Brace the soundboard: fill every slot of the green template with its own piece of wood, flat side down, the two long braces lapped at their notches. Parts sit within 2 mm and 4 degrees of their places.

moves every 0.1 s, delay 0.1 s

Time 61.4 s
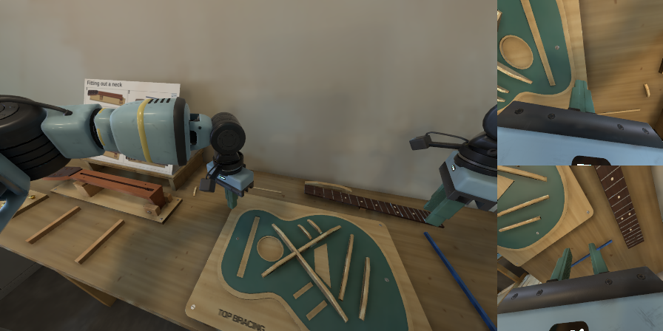C535 R598577308500600501559499580033e633527239 L488593327499600501421498561000e416529301

R496504509501498499506 L496500511500492498533
R492508519502496498500 L492500522500483497500
R486512530503494498500 L488501533500475495500
R483514537504493498500 L487502540500470494500
R482516540505493497500 L485502544501467494500e497503500
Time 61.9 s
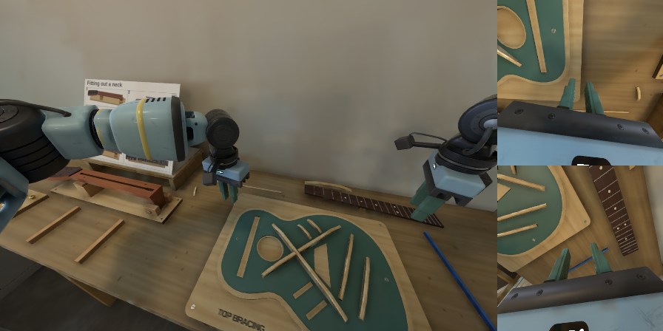C535 R595580315502600504555496583039e629527246 L485593336503600501409502542026e414531301

R482516541506492497500 L485502544502467494500
R481515542506492497500 L485501545503467494500
R480514543506492497500e473504531 L484502545503467494500
R480515543506491497500e472505529 L483502545504466495500
R480515543506491498500e471508528 L483503545505466496500
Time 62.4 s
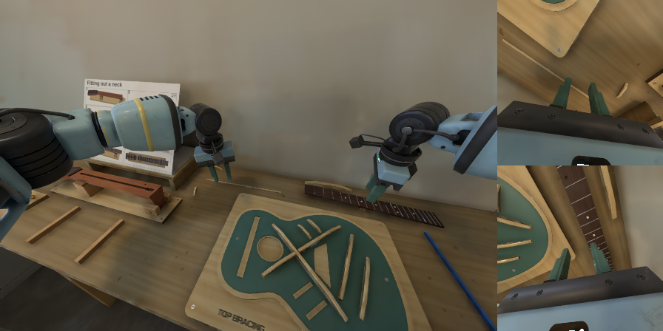C535 R585589337506599513542486590039e616529262 L477594359512599509402513482033e413534302

R481515542506492498500 L484505545505467496500
R482514541506492498500 L484505545506468497500
R484514536505493498500 L484506542506470498500
R486511530504495499500 L486507537505473498500
R490509522503496500500 L489507528504481499500
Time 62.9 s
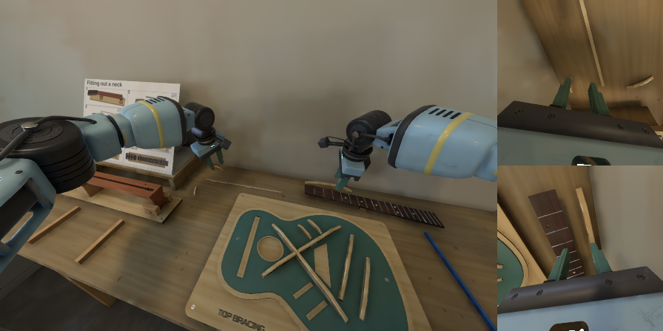C535 R575596359507597523528476593039e600535276 L468596383508597525431523432033e421538304

R493506515503498500500 L492506519503489500500
R497503507 L496503510502495500500
hold
hold
hold
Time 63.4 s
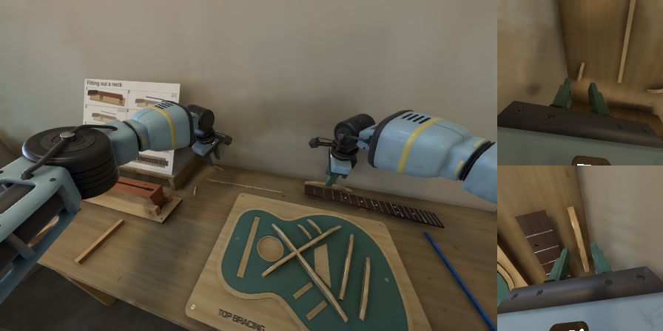C535 R571599366506596527524473593039e594539279 L465599392504595530446527420033e428542306

R501512504500499500485 L503507502
R502523507500499500481 L506514503500500501495
R502524507 L507518504
R502515505 L504516504500501500494
R501508503 L501512504
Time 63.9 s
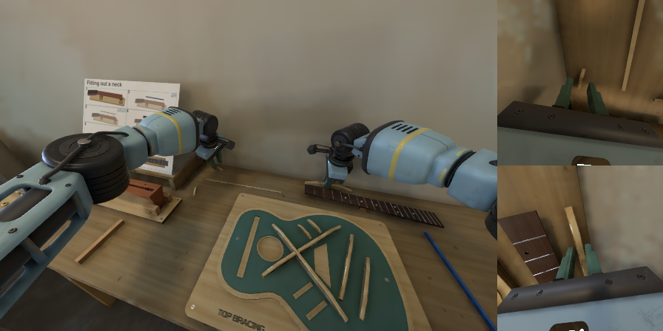C535 R572606368506596527524472593020e592543281 L467604393503595530446527420025e432545306

L501510504500500500500
L501505503
hold
L500501501
R500502500498499500480 L500501501500500500475
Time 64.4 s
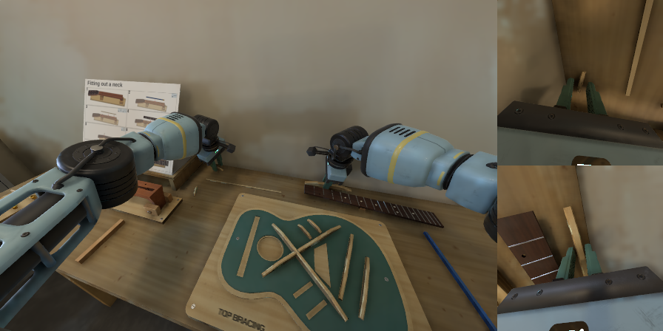C535 R572608368507596529524471593020e592544281 L467607394504595530446527421025e435549307

hold
R500502501 L500501500
hold
R500502501
hold
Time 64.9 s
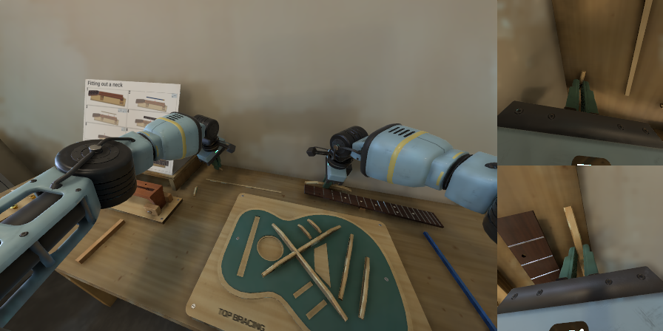C535 R572608368507596528524471593013e592544281 L467607394504595530446527421006e434548307

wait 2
L500488501
L502476499500502500500e496483499
L510472486499508501500e485475498
L516478472498515501500e472475496
L521483462497520502500e470479494
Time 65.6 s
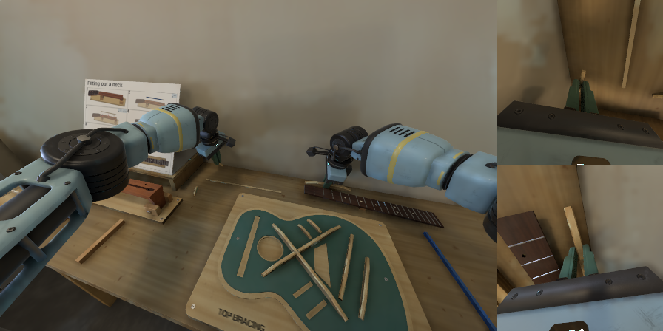C535 R572608368507596528524471593013e592544281 L469599392505595530442527423006e431542306

L524488457497523502500e474482494
L528491454497525502500e481485494
L527494452497525503500e485489495
L527495452498525503500e488490495
L528495452498526503500e493491496
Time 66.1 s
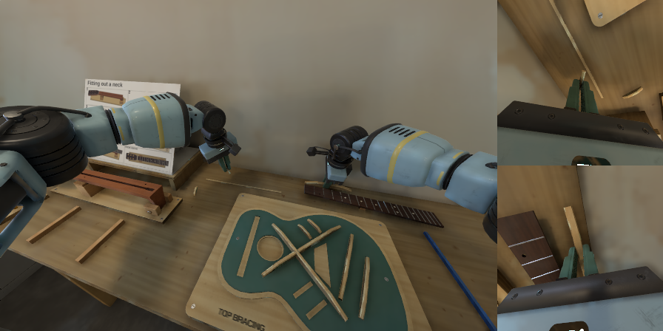C535 R572608368507596528524471593013e592544281 L480593371511597524417522449006e419533303

L527498451498526504500e498491497
L527498452499526504500
L527498453499526503500
L527499452499526503500
L526499452499526503500e510493500
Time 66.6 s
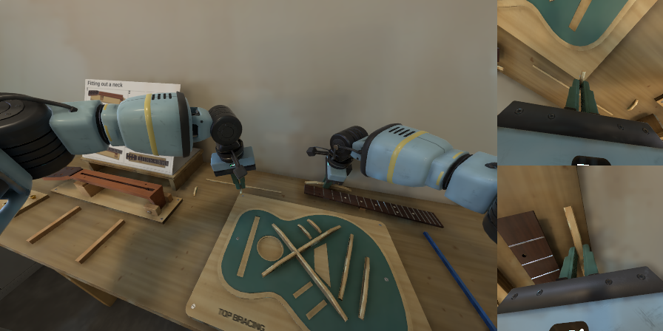C535 R572608368507596528524471593013e592544281 L495591343513598515401514497006e417529302

L526500453500525504500
L526501453501525504500
L526502453501525503500
L525503454501525503500
L526503453501526503500e525496501
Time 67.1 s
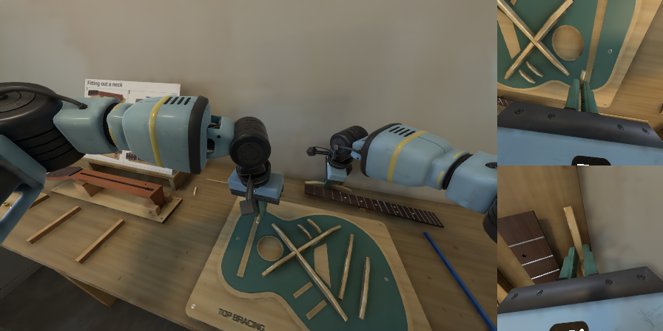C535 R572608368507596528524471593013e592544281 L509591317512599510410507543006e425526302

L526504454501526503500e530493499
L526505454502525503500
L523506457502523502500
L521507461501521501500
L517509470501515501500
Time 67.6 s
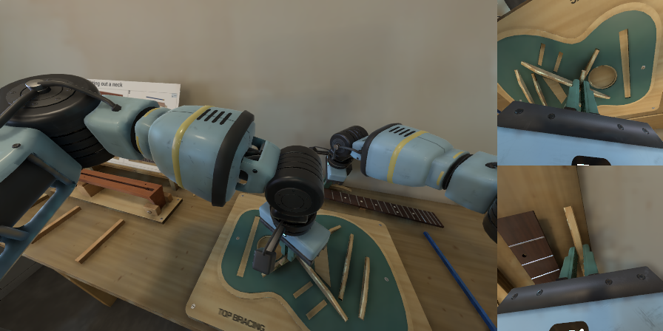C535 R572608368507596528524471593013e592544281 L523593292510599508439500579006e441524302

L512511480501508501500
L506509489
hold
L500501501
hold
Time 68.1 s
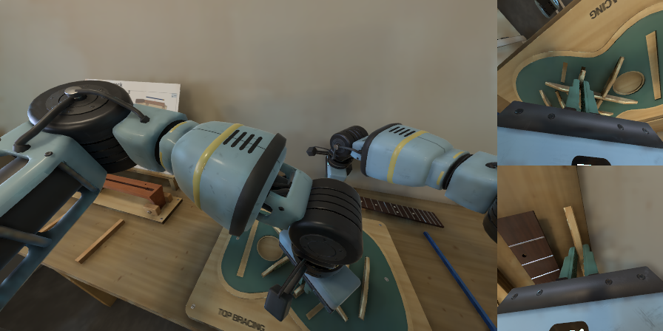C535 R572608368507596528524471593013e592544281 L528597282510599508451498587006e450525302

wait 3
L501501502
hold
hold
L500501501
L500506501500501500500
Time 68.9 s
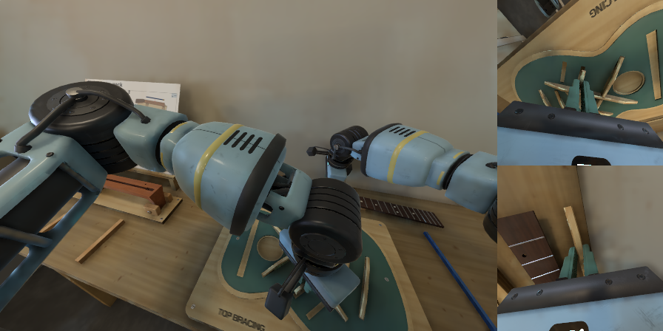C535 R572608368507596528524471593013e592544281 L528597282510599508451498587006e450525302

L501512501501501500500
L501511500
L500508500e502501500
L500505501e500499500
L500504501
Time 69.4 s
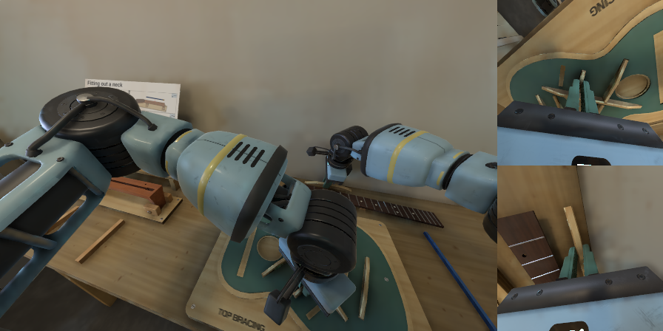C535 R572608368507596528524471593012e592544281 L528602282511599509452497588006e451527302

L500504501
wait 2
L500502501
L500500502
L500500501
hold
L500502500
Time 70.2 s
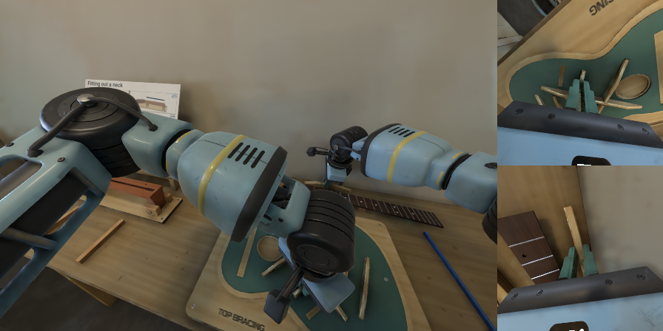C535 R572608368507596528524471593012e592544281 L528602282511599509452497588006e451527302

L501503501
L500503501
L500503501
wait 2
L500501501500501500510
L500501501500501500509
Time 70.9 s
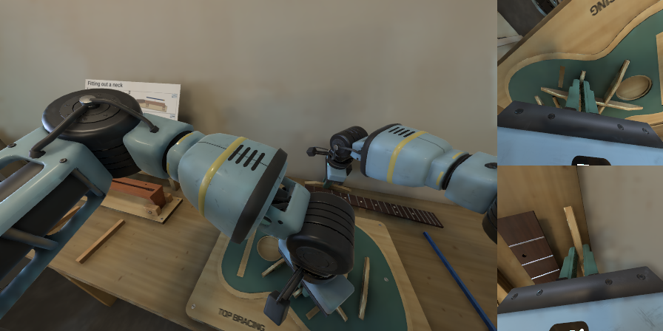C535 R572608368507596528524471593012e592544281 L528602282511599509452498588006e451528302

hold
hold
L498495504500498500518
L493486509500496501500
L483483519501492502500
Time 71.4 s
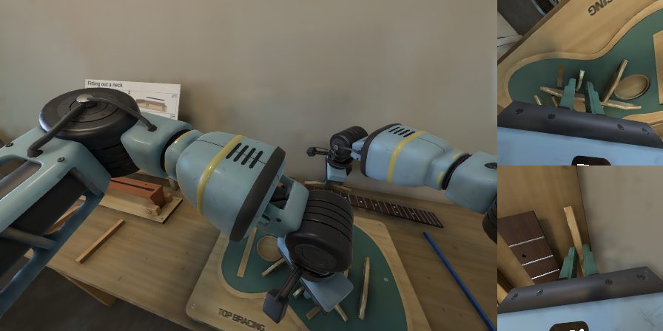C535 R572608368507596528524471593012e592544281 L528601283511599509451497587026e450527302

L471488533501486503500e471489500
R499494499 L462493542501482504500e465491500
R498481495 L459496545502481504500e464495500
R489471488498494500500 L459497545502481504500e467497499
R475469478497484501500 L458499544501481505500e470498498
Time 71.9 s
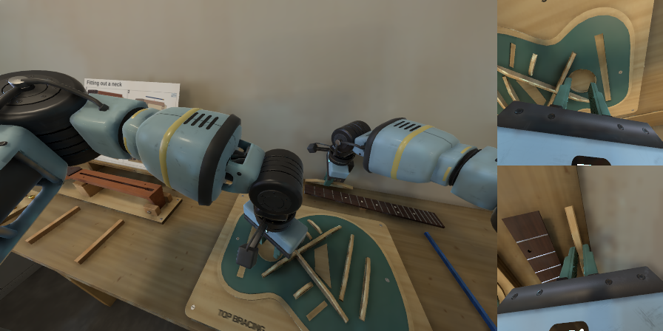C535 R571602366507596527522472593012e593542280 L510595302502599513429492570033e435523301

R464476472496477500500 L458499543501480505500
R459484470495475500500 L459500543501480505500
R457491468494474499500 L459501544500481505500
R457493465495473499500 L458502543500481505500e483503498
R457495463495472499500 L458502543500481505500e487502498
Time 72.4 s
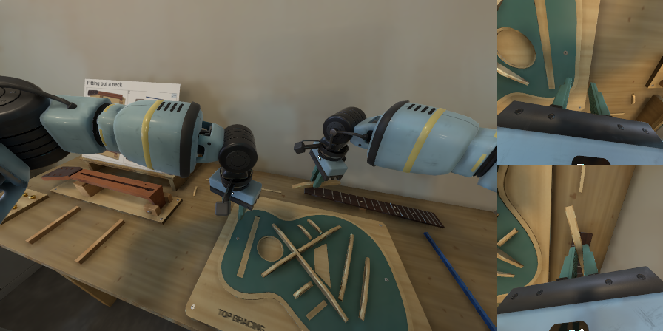C535 R551593351497598520481480596012e596534277 L487595325488599512410484540033e421524300

R457496462495473498500e494493501 L459501543500481505500
R456498463495473497500e488491503 L459503542499481505500
R457499463495473497500 L459504542499481505500
R458502463496473497500 L461505540499482505500
R458502464497473497500 L465505537499483504500
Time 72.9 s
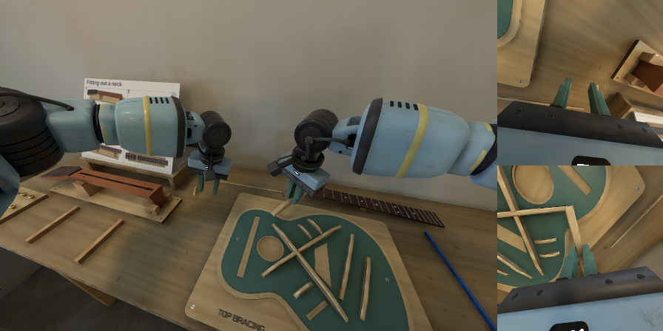C535 R528591330495599509435489575012e592530278 L465596347477597504403476506033e416527300

R458504463497473496500 L471506530499487503500e507509504
R458505463497473496500 L479506522499492502500
R460508466497475496500 L488504514500496501500
R464511469498478496500 L495503506
R473514476499484497500
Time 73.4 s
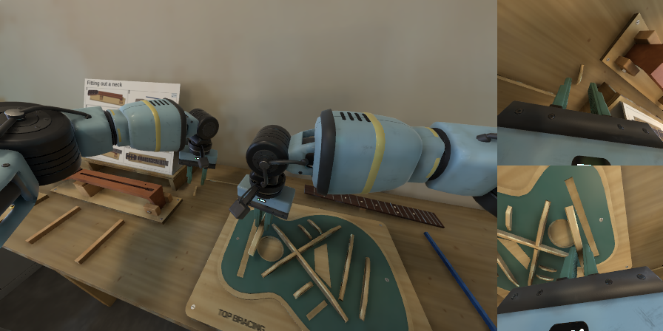C535 R507594311499600503407498536012e580529282 L453599360473596497404473489033e419532302

R485517487499492499500
R494515495
L501500500
hold
hold
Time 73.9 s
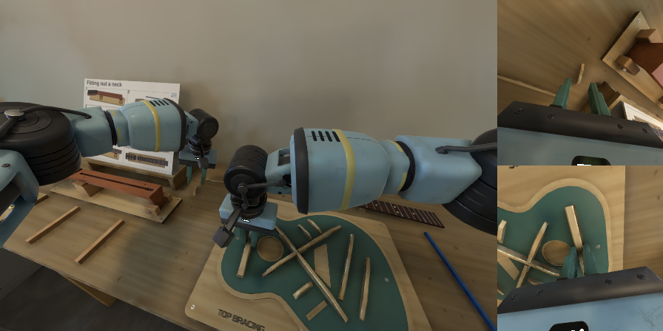C535 R501600306501600502403500526012e573533284 L453599360473596497404473489033e418532302

hold
hold
hold
L501500499
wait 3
R499500500501500500500 L497512498500501500496
R498501500 L494523496500502500492
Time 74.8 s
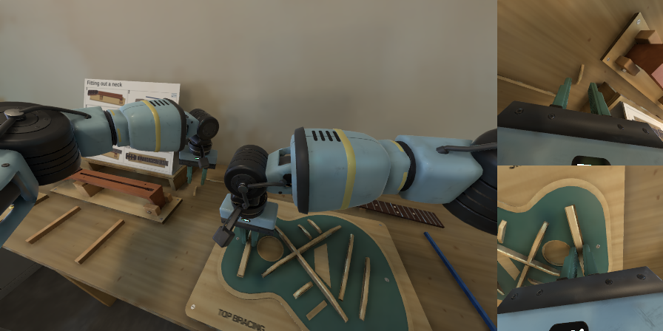C535 R501600306501600502403500526012e573533284 L453599359473596498404473489033e418532302

R498502500 L494523497500502500500
R499503501 L496515499
R500503500 L498508500
R501502499 L499503500
R500502499
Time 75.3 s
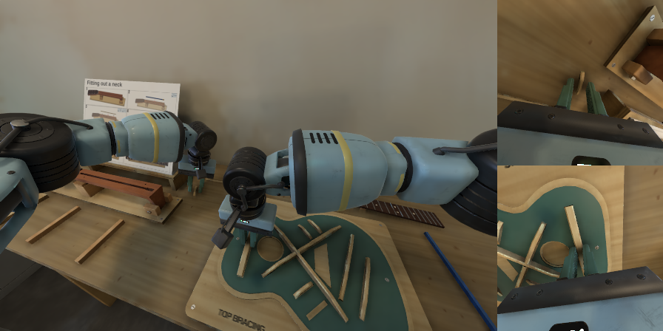C535 R500601306501600503403500526012e572533285 L451607358473596498404473492025e416536303

R500504500
L499502500500500501475
R500502500
hold
L500500500
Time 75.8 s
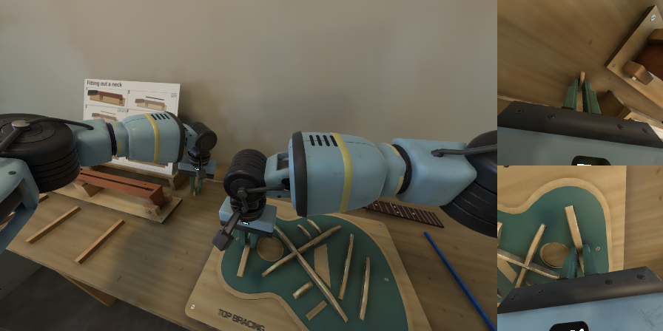C535 R500602306501600503403500526012e572534285 L451608358472596498404472492006e416536303

hold
hold
R500500500
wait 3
R500500500500500500510
R500500500500500500509
hold
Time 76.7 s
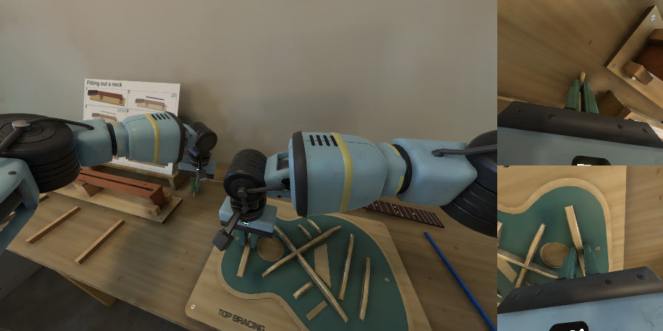C535 R500602306501600503403500526021e572534285 L451608358472596498404472492006e416536303

hold
R501497500500500500539 L500495500
R505490500 L501481499
R514485500 L508471493500503499500
R530486500 L522471478500509497500
R543491500 L534478465499514497500e494481493
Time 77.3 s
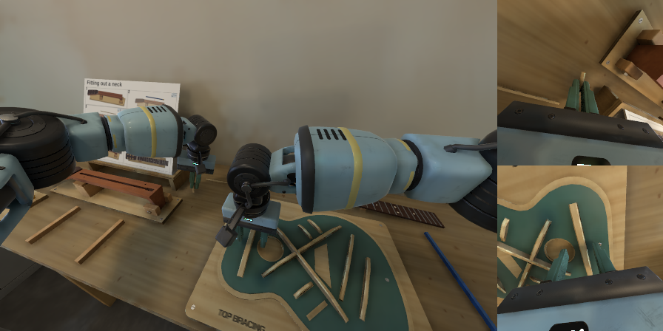C535 R503599306501600503403500526054e575532284 L453601357473596499404473493006e415533302

R549494500 L541483459499517496500e500481495
R550495500 L543489457499517496500
R550496501499500500500 L542492456499517496500
R549498501e539500479 L542495455498518496500
R549498500e536498477 L543496456498518496500
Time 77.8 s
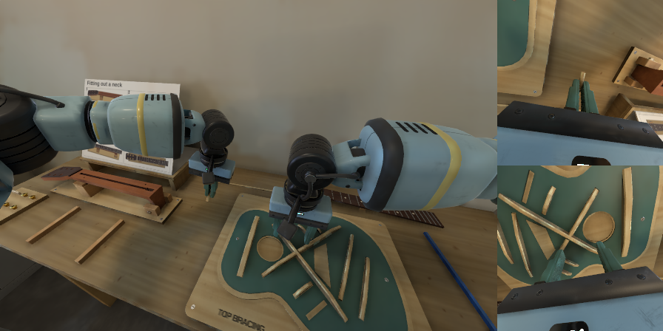C535 R525595306500600503403500526060e598531276 L470593339479598505404478519006e415525300

R550497500 L543497456498517496500
R551498500499500500500 L543498455498517496500
R550497501 L543498455498518496500e526495502
R549498501 L542500456497518497500e530496502
R550498500 L542500456497517497500e533499502
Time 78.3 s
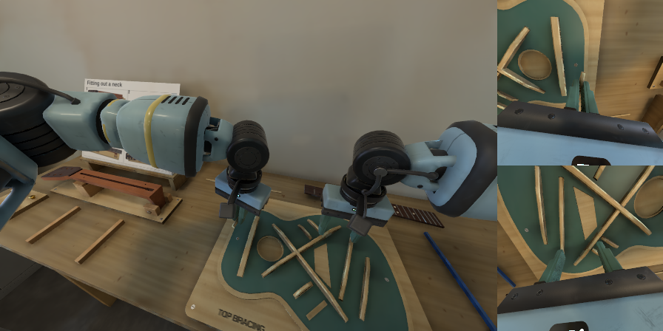C535 R555594307500600502403500526060e617532262 L496591313488599508416486552006e425522301

R550499500499500500500 L541502455497517497500e534500501
R549499501 L541503455497517497500e537503500
R549499501 L542504456497517497500e539503498
R547499500 L540506457496517497500e541505496
R541499500 L537508460496516497500
